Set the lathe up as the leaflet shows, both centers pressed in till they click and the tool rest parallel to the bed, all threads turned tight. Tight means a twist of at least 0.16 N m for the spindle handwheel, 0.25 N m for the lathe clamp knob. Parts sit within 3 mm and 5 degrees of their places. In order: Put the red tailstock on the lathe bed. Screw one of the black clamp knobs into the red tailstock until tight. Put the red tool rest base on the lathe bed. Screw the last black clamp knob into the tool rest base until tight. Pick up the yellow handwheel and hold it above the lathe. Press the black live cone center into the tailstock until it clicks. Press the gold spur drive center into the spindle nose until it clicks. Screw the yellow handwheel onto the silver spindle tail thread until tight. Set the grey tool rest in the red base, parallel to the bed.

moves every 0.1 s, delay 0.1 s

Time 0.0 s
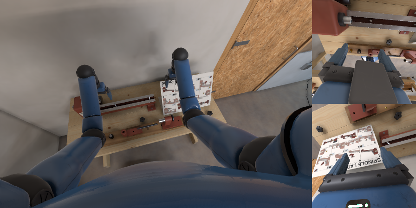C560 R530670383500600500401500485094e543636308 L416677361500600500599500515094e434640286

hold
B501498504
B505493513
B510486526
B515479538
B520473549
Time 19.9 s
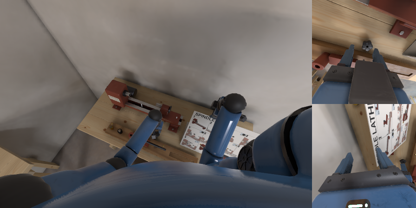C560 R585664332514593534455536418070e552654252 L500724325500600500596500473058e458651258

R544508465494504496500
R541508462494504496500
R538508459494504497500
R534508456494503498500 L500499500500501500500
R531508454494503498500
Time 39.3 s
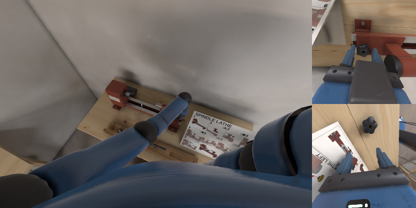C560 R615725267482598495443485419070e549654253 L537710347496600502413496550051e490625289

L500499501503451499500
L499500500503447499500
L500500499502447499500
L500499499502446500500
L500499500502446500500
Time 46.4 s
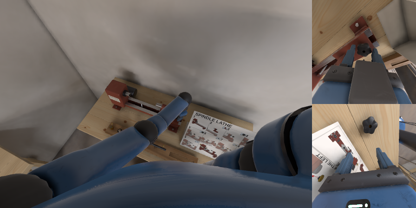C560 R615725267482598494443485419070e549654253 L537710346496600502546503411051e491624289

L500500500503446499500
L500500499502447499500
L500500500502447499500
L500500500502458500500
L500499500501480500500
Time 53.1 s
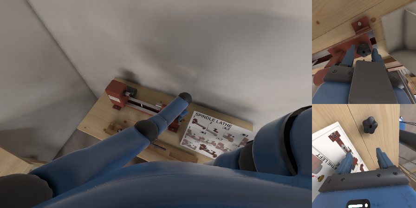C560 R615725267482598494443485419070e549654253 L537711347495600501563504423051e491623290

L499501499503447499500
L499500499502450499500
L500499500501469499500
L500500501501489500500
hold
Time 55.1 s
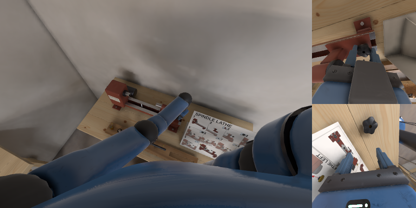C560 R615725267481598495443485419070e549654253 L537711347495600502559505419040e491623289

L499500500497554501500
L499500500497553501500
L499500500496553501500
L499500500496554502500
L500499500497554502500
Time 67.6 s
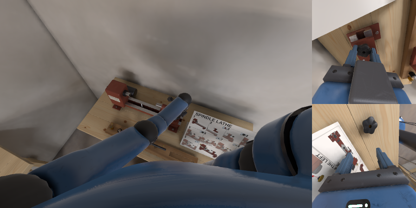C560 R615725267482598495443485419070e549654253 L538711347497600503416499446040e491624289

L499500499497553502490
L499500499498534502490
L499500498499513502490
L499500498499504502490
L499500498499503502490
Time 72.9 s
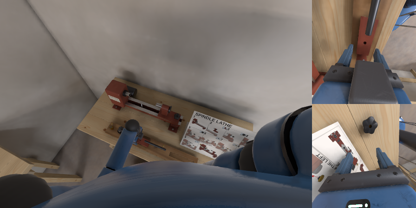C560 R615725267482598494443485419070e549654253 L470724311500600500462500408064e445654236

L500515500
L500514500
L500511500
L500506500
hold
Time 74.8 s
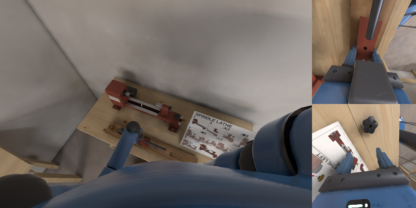C560 R615725267482598494443485419070e549654252 L470729311500600500462500408044e446654236

L506488512
L508493519
L510494525500498500500
L511492529500496500500
L509489528501493500500
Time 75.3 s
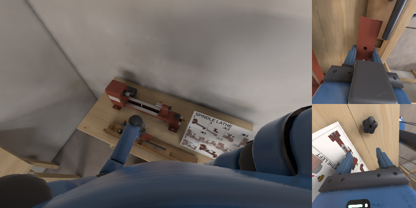C560 R615725267482598494443485419070e549654252 L474726320499600500464500407044e448654244

L505486525501490500500
L501483521502486500500
L499480520502483500500
L499479519502482500500
L498479518502482501500
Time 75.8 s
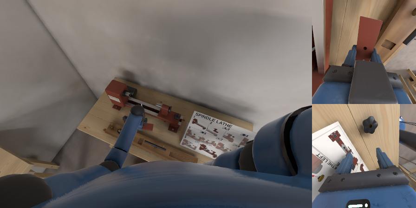C560 R615725267482598494443485419070e549654253 L475720333499600502488502401044e452652255

L498480518502482501500
L498479517501482500500
L497478517502482500500
L497478517502482500500
L497478516502482500500
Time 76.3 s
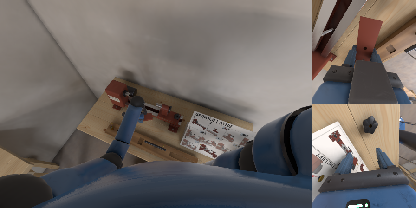C560 R615725267482598494443485419070e549654252 L473710343496600504523505403044e453650263

L497478516502482500500
L497479516502482500500
L497481516502482499500
L498486516502483499500
L500490517501483498500
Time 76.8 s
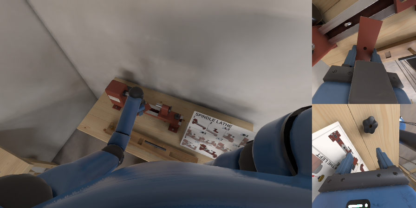C560 R615725267482598494443485419070e549654252 L471701352495600505555507417044e454648271

L501494517500482498500
L501497518499482497500
L501499518499482497500
L500499517499482498500
L500499515499483498500
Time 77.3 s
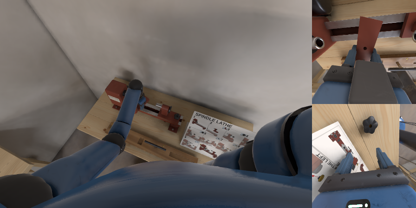C560 R615725267482598494443485419070e549654252 L471702362497600502580504441044e456642281

L500500513499485497500
L500502510500488498500
L500505507500491499500
L500505503500495499500
L500503501
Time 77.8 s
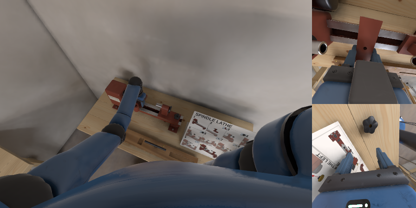C560 R615725267482598494443485419070e549654252 L471706368500600499592500461044e456637290

hold
hold
L501495499
hold
hold
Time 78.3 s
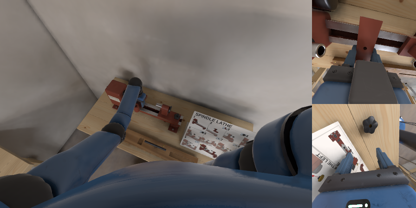C560 R615725267482598494443485419070e549654252 L471708369500600500592499462044e456636291

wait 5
L501494499
hold
hold
L500496499
L500497499501499500500
L500500499
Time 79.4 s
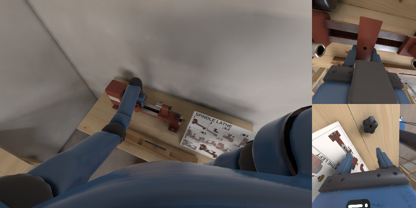C560 R615725267482598494443485419070e549654252 L472707368500600500592499462044e456636291

L501503499
L501503500501500500500
L501502500
L501502499
L501501499
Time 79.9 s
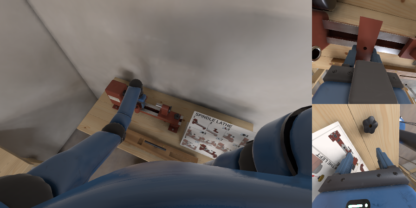C560 R615725267482598494443485419070e549654252 L472711368500600500593500462044e456636291

L500499500
hold
hold
hold
L500500499
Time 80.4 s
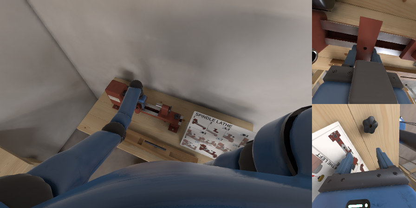C560 R615725267482598494443485419070e549654252 L472713368500600500593500462044e457636291

L500505499
L500507499
L500506500
L500505500
L501503500
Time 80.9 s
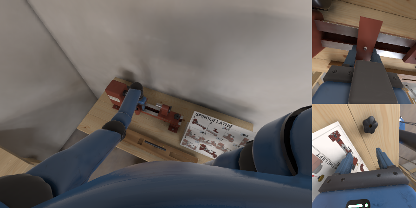C560 R615725267482598494443485419070e549654252 L472718368500600500593500462044e457635293

L501501499
hold
hold
R500499499500500500488 L500501500500500500520
hold
L500501499
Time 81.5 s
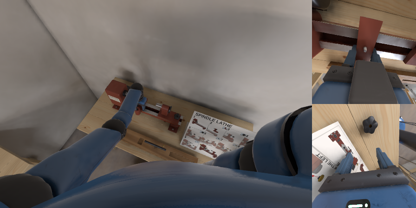C560 R615725267482598494443485419070e549654253 L472719369500600500593500462044e457633295

hold
hold
hold
R501500497501500499500 L500497499
R504500493501500498500 L500492499
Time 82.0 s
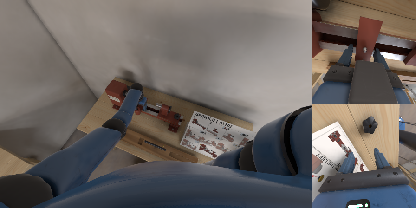C560 R615725267482598494443485419058e549654253 L472719369500600500593500462064e457633295

R507501487502501496500 L499484500500499500500
R511501480503501493500 L497476500501498499500
R512501475503501492500 L494469497501497498500
R511501473502501491500 L491462492501496497500
R509500476501501492500 L487460488501494497500
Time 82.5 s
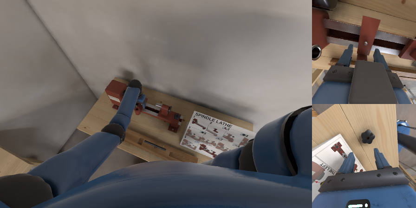C560 R619725258491600499441494420058e546654253 L470709368502600502594499465064e455637290

R505499482500501494500 L484461484501493496500
R503499489500500497500 L482469483502494495500
L479483486502495494500
L476500491501496493500
L473517497501496493500
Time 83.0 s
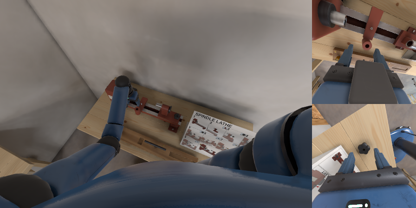C560 R622725250500600501440500420058e544654254 L462691361510599506596492475064e449645279

L470529500502496492500
L468535501503496492500
L469534500503495493500
L473530498504495494500
L479523497504496495500
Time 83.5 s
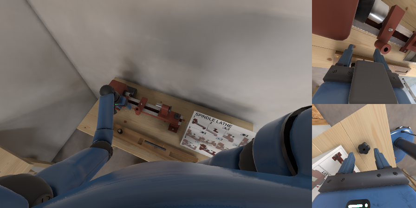C560 R622725250500600500440500420058e544654254 L446706360524597511596478482064e441646274

L485515497502497497500
L491508498501498499500
hold
L500501500500499500500
hold
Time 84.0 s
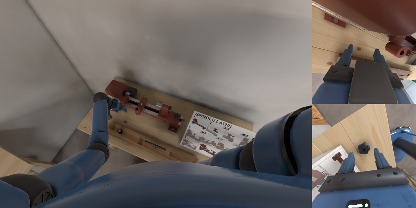C560 R622725250500600500440500420058e544654254 L438714359528595516595474486064e438647272

hold
L500499500
hold
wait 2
R499507501
R499514501500501499500
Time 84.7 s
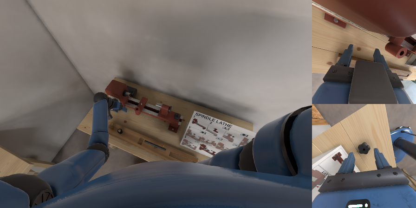C560 R622726250500600500440500420058e544654254 L438714359528595516596474487064e438647272

R499517501
R499517500
R500517500
R500516500
R500509500
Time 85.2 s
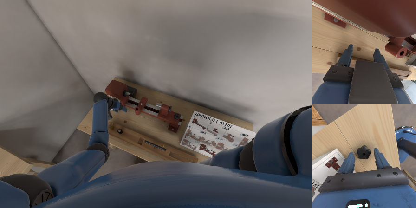C560 R622735251500600500439500421058e545654254 L438714359528595516596474487064e438647272

hold
R500500500 L499500500
R500500500
R500500500500500500460
R500500500500500500460
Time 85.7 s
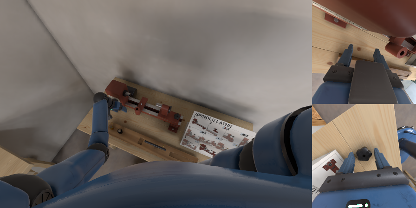C560 R622737251501600500439501421058e545654254 L438714359528595516596474487064e438647272

R500500500500500500460
R500499500500500500460
R500499500500500500460
hold
hold
R500496500
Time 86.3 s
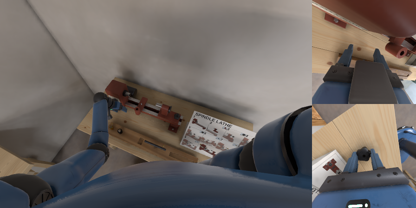C560 R622737251501600500439500421039e545654254 L438714359528595516596474487064e438647272

R501490501
R505481504500498499500
R509474508499497498500
R513466515499495496500
R516461521499493494500
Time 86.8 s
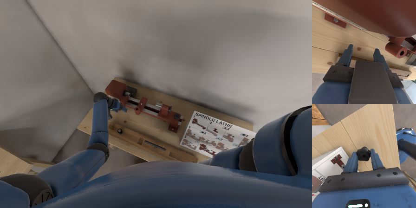C560 R624729253502600499441501419039e544654254 L438714359528595516596474487064e438647272

R517458526499492493500
R516457530499492492500
R513456532500492492500
R509456533501492492500
R505455533501492492500
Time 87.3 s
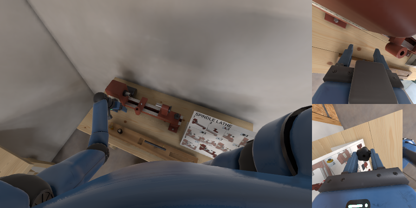C560 R632706267516599499454506411039e545654252 L438714359528595516596474487064e438647272

R501455533502492492500
R497455533503492493500
R493456533503492493500
R489456531503492493500
R485455530504492493500
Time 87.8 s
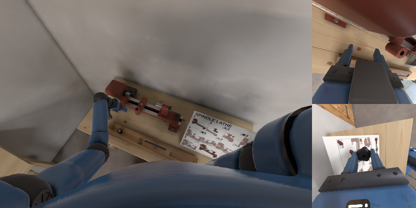C560 R632681286530595506470515406039e546654251 L438714359528595516596474487064e438647272

R482457529505492493500
R480460529505492494500
R481470531504490495500
R483483535502488497500
R486497541500486500500
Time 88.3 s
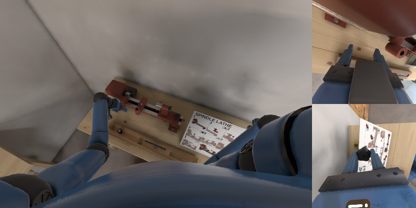C560 R622659302540590518488525404039e549654251 L438714359528595516596474487064e439647272

R488508547498484502500
R487515550497483503500
R484517551497483503500
R480517550496483502500
R476516548496483502500 L500500500
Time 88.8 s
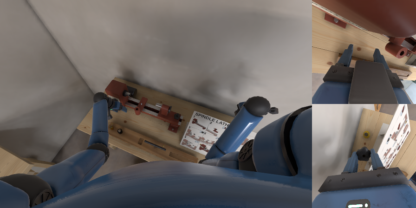C560 R614663328531592525516521404039e556654259 L438714359528595516596474487064e438647272

R472516546496483502500
R470515545496483502500
R467514543496483502500
R464514541497484502500
R461514538497484502500
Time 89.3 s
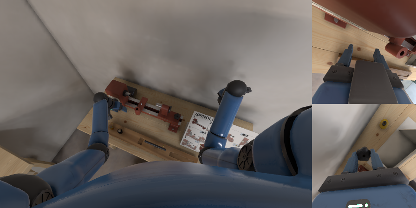C560 R598671353520595525545514412039e560652272 L438714359528595516596474487064e438647272

R458512536496484502500
R456511533496484502500
R454511530496484501500
R452511526496484501500
R451510524496485501500
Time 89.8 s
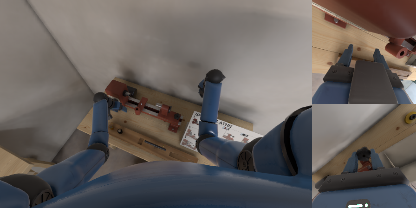C560 R574678372511597523569509428039e557649284 L438714359528595516596474487064e438647272

R450509521497485501500
R448508517497485501500
R447507514496485501500
R446507512496485501500
R445507508496486500500
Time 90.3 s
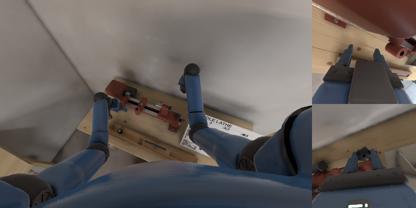C560 R546684383504598517587505450039e549644295 L438714359528595516596474487064e438647272

R445506505497486500500
R445505502497486500500
R445504498496486500500
R445504495496486500500
R446504493496486500500
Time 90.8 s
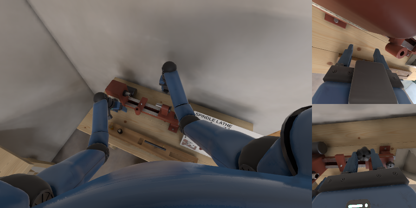C560 R516687385501599510597502475039e538638303 L438714359528595516596474487064e438647272

R446503489496486500500
R446503486497486500500
R449504484497487500500
R454504483497488500500
R463507485497490500500
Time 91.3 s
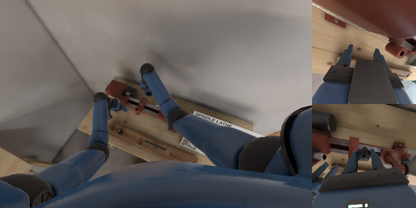C560 R486690378500600503600500501039e524632306 L438714359528595516596474487064e438647272

R474510488498493500500
R485510493499496500500
R495509497
R499504499
hold
